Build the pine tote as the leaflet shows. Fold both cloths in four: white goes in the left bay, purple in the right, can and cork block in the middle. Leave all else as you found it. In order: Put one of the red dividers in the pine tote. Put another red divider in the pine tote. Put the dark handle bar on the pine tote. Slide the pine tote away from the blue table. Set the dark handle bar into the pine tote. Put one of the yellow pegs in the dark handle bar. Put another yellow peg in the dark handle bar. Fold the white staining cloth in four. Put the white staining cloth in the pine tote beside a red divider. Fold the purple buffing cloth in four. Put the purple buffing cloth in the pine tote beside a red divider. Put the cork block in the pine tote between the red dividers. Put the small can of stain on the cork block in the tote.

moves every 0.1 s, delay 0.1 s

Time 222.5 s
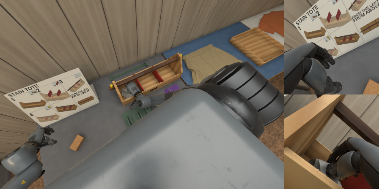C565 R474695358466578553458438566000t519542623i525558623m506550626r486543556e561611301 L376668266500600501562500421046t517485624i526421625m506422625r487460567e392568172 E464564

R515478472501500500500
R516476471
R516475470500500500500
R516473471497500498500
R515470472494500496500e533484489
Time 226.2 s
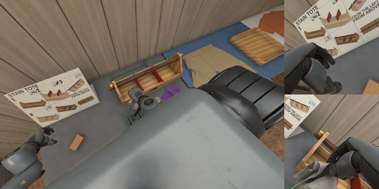C565 R484659319487597519447477581000t519543623i525558623m506550626r486543556e592598288 L376668266500600501562500421046t517485624i526421625m506422625r487460567e391568172 E464564

R462506469491492493500e466525505
R461507469491492493500e463523505
R462509470491491493500e461522504
R464512471491491493500e460520504
R468518476492490493500
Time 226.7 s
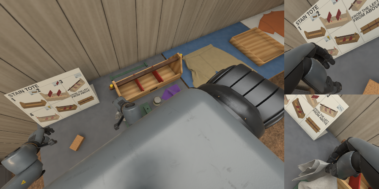C565 R464664302498600502432497574000t519543623i525558623m506550626r486543556e573611290 L376668266500600501562500421046t517485624i526421625m506422625r487460567e392568172 E464564

R472524481493490493500
R475529485493490493500
R478530487494490494500
R482527488496493496500
R486522488498496498500
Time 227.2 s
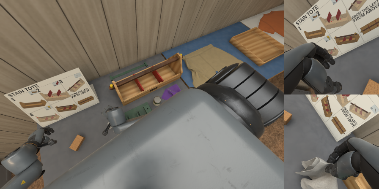C565 R452679293511599493421513560000t519543623i525558623m506550626r486543556e556616292 L376668266500600500562500421046t517485624i526421625m506422625r487460567e392568172 E464564

R488518487
R488514486e486503495
R486510484e485502494
R484507484e483503492
R483506484
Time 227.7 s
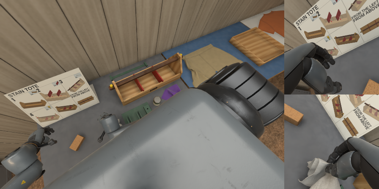C565 R444686285512599492421514559000t519543623i525558623m506550626r486543556e546618288 L376668266500600501562500421046t517485624i526421625m506422625r487460567e391569172 E464564

R484505485
R490503490
hold
hold
hold
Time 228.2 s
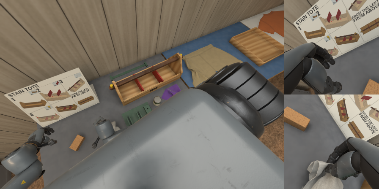C565 R439688281512599492421514559000t519543623i525558623m506550626r486543556e541618286 L376668267500600501562500421046t517485624i526421625m506422625r487460567e392568173 E464564

hold
R501498501 L501500500500500499500t500499500i500501500m500501500
R505489505 L507501504504501493500t500494500i500505500m500505500
R509479510500500501500 L513502508508503487500m500505500
R510474514502502502500 L517503509510503484500t500495500i499505500m500505500
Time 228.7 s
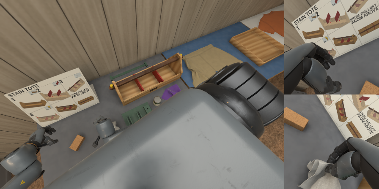C565 R442683283511599492420513559000t519543623i525558623m506550626r486543556e545618287 L380669268510599506560499420038t517480624i526425625m506426625r487460567e392569172 E464564

R508473516504504503500 L518503510511503484500t500499500i500501500m500501500
R504475516507507506500 L517503510511503484500t501490498i500505499m500505498r500500499
R500477516510509508500e509499500 L517504509511503484500t500499500i500503500m500502500r500501500
R499478516511510509500e507499500 L517504510511503484500t500493498i500504499m500504499r500500499
R498479516511510510500 L517504510511503484500t501484496i499509498m500508498r500500497
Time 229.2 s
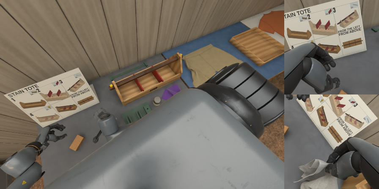C565 R443669292499600505429495570000t519543623i525558623m506550626r486543556e551617288 L390670274540589524555498416027t517474623i526430624m506430624r487460566e395574172 E464564

R498481516511511509500 L517504510510503484500t500502500i500499500m500499500r500500501
R498480516511511509500 L518505510510503484500t499508502r500500501
R498480516511510510500 L518505510511502484500
R498480516511510510500 L517505510511502484500m500499501
R498481515511510509500 L517505510510503484500t500501500
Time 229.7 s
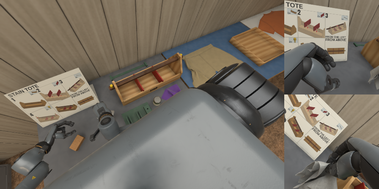C565 R442658302484595526447469579000t519543623i525558623m506550626r486543556e552618286 L401672280565566537550499413030t516476624i526430624m506430624r487460566e397583176 E464564

R498482514510509508500 L516504510510503485500
R498489509507506505500 L510503506506502491500e506514509
L504501502
hold
R501499499
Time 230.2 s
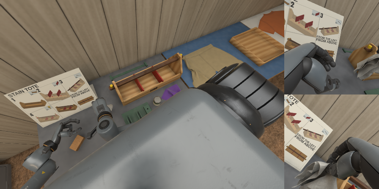C565 R441654306480591537457458580000t519543623i525558623m506550626r486543556e550618285 L406673283575553540547500412030t516476623i526430624m506430625r487460566e398589181 E464564

hold
R500500500
hold
hold
hold
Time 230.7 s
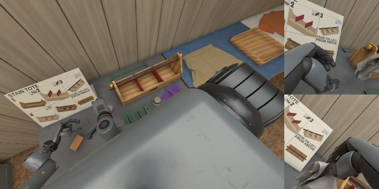C565 R441654306480591537457458580000t519543623i525558623m506550626r486543556e550618285 L406673283575553540547500412030t516476623i526430624m506430625r487460566e398589181 E464564

hold
L500500500
hold
hold
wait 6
L513502504503495496500t500498500i500502500m500503500
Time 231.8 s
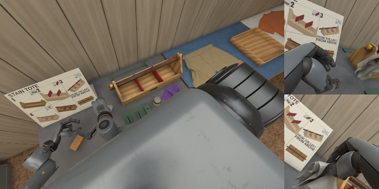C565 R441653306480591537457458580000t519543623i525558623m506550626r486543556e550618285 L406673283575553540547500412030t516476623i526430624m506430625r487460566e398589181 E464564

L525503508505489493500t500496500i500504500m500505500
L531503509506487493500t500496500m500505500
L530502508507487493500t500496500i500504500
L530503508507487492500i500501500m500502499
L530503509506487492500t502486496i499506498m500507497r500500498
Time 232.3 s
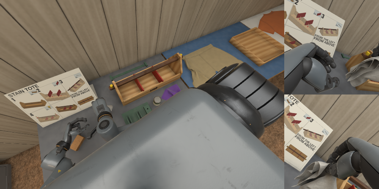C565 R441653306480591537457458580000t519543623i525558623m506550626r486543556e550618285 L419674287571539559563502423020t517471623i525434624m506436625r487460566e416602174 E464564

L529504510506487493500t500499500i500500501m500501500r500500501
L526504509506488493500t501491497i500505499m500504499r500500499
L517502505504492495500t499506502i500498501m500496502r500500501
Li500499500m500497501
Li500498501
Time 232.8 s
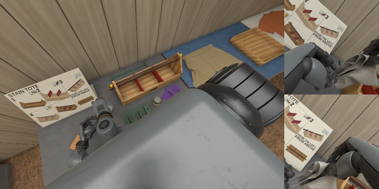C565 R441653306480591537457458580000t519543623i525558623m506550626r486543556e550618285 L431675292562525574577500436012t517466622i525437624m506438624r487460566e433610173 E464564

L499500500
hold
L503501500
L508503501
L511505503
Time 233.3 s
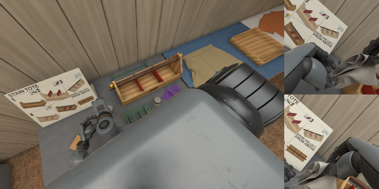C565 R441654306480591537457458580000t519543623i525558623m506550626r486543556e550618285 L432676292562525574577500436018t517470624i525436625m506436625r487460566e435610173 E464564

L510505506
L509504510
L509504511
L508504509
hold
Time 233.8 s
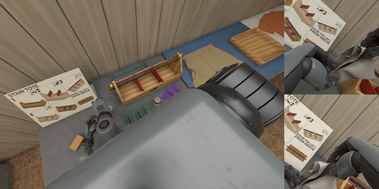C565 R441654306480591537457458580000t519543623i525558623m506550626r486543556e550618285 L437678296562525574577500436018t517470624i525436625m506436625r487460566e438613177 E464564

L501500501
hold
hold
hold
hold
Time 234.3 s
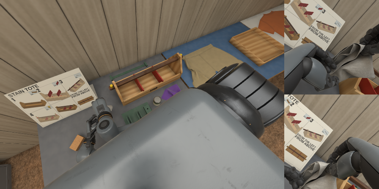C565 R441654306480591537457458580000t519543623i525558623m506550626r486543556e550618285 L438678297562525574577500436018t517470624i525436625m506436625r487460566e438613177 E464564

hold
hold
L502500501500494500500
L503500503500488500500
L504500503500485501500
L504500502500485501500
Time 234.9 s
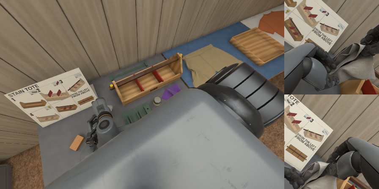C565 R441654306480591537457458580000t519543623i525558623m506550626r486543556e550618285 L439679298551526582585500448018t517470624i525436625m506436625r487460567e451614177 E464564

L503500501500490500500
hold
hold
hold
L499500501t500498500i500502500m500502500
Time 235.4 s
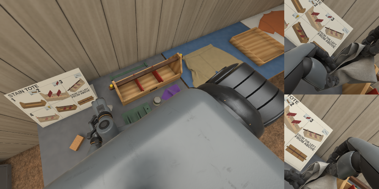C565 R441654306480591537457458580000t519543623i525558623m506550626r486543556e551618285 L439679298543526586589500455018t517470624i525436625m506436625r487460567e460615178 E464564

Lt500495500i499505500m500505500
L500500501t500495500i499506500
L499500501t500495500i499506500m500505500
L498500502t500495500i499506500m500505500
L498500501t500495500i499506500m500505500
